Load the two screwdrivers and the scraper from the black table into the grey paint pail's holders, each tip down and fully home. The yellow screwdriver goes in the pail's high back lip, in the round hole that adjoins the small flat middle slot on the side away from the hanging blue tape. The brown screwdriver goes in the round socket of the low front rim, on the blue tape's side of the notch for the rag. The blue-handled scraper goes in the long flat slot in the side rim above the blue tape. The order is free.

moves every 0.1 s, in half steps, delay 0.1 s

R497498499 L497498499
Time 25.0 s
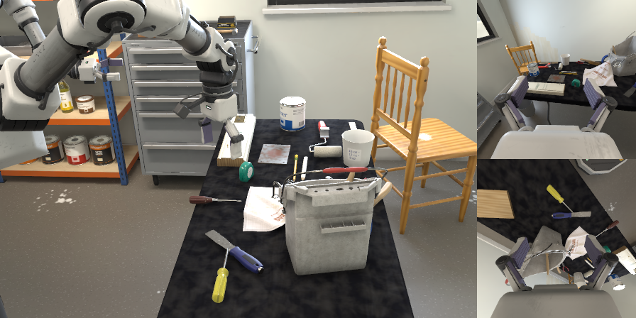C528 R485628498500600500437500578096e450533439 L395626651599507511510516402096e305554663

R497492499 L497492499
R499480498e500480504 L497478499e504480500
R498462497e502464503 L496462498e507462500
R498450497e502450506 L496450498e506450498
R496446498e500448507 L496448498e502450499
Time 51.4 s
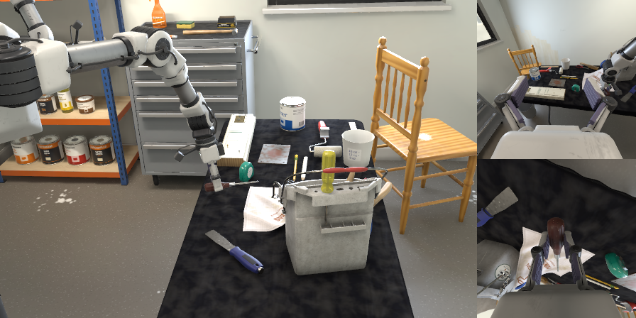C528 R475700583518596480475524594025e439583556 L395611652599507511510515402096e305539663

R543460478475468502500
R543462478474470500500
R543460478474470500500
R544460479474470500500
R544460479474468500500
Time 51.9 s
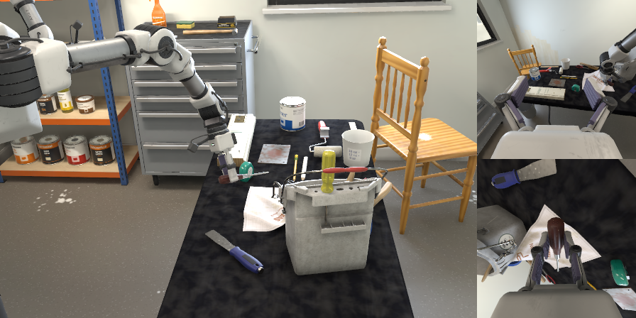C528 R485691578524591466452541578025e442582554 L395611652599507511510515402096e305539663

R542462480474468500500
R543460482474470500500
R543460482472470501500
R545460481472470501500
R543462482474470500500
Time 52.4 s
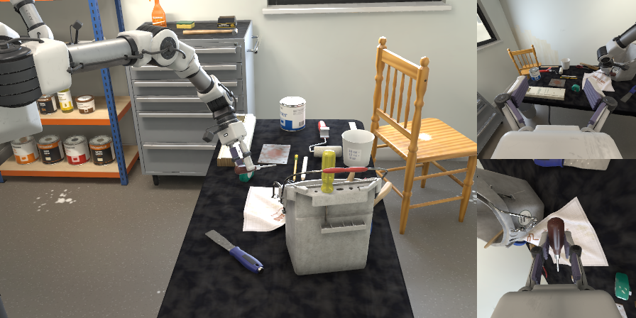C528 R498680573535581453432556546025e443582553 L395611652599507511510515402096e305539663

R543462482474470500500
R543460485474470500500
R543460485474470500500
R544460487471470499500
R544462487471470499500
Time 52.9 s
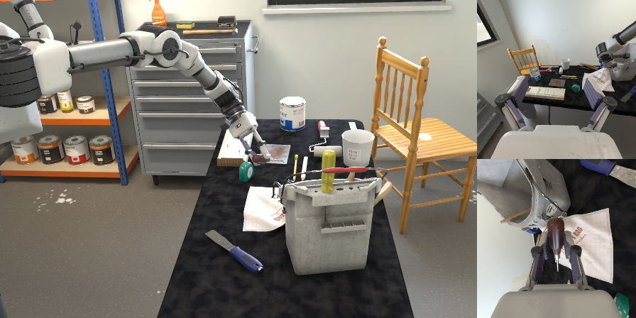C528 R510671569548569446423562512025e445582552 L395611652599507511510515402096e305539663

R545464485472472501500
R544462487472472501500
R544462487472470501500
R543464489472470501500
R543464489472472501500
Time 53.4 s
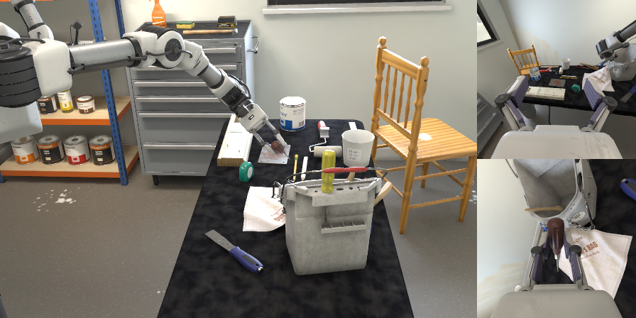C528 R522661567561556444424560475025e447582550 L395611652599507511510515402096e305539663

R543464489472472501500
R544464491472472501500
R542466492472472501500
R542466492471472499500
R542468492471472499500
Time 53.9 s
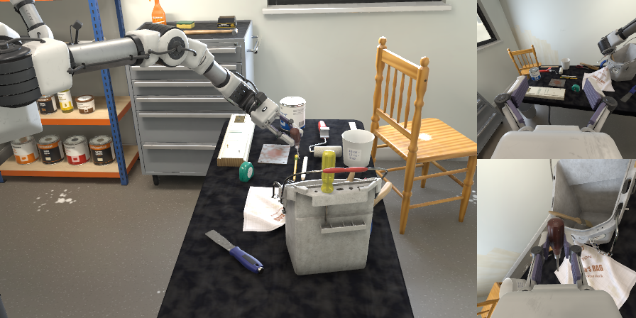C528 R533653565574543449433547443025e450580547 L395611652599507511510515402096e305539663

R541470493471472502500
R541472493471472502500
R540472491472472501500
R538474493472472501500
R535476495471472502500
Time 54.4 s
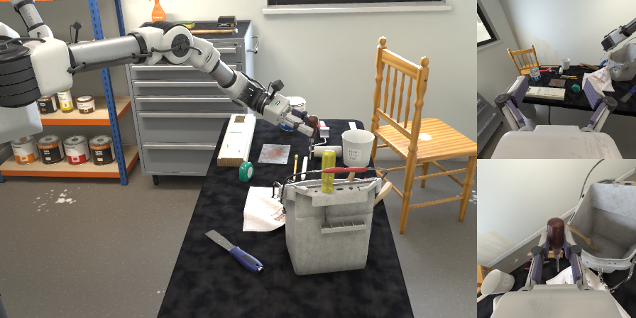C528 R545645564585532459450528418025e454577544 L395611652599507511510515402096e305539663

R535480495471474502500
R532482494471474502500
R532484494471474502500
R527486495472474501500
R523490495475476502500
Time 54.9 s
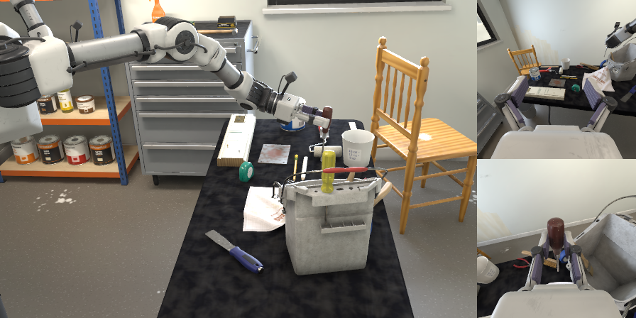C528 R554641563593525472471502404025e457575540 L395611652599507511510515402096e305540663

R517496494475478502500
R515500493479482501500
R508510495487486501500
R503518493491492501500
R497518492
